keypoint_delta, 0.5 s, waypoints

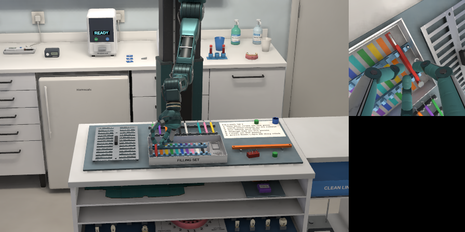R -56 1070 2112, -38 92 -1, -53 -21 82, 18, tips 0 -14 152, 18 10 153, -15 9 152. Base. Camera 1139, 0 41 91, 100 0 0

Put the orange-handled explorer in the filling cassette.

R499482557519505495511506505t500493500i500500500m498501500 B500500500
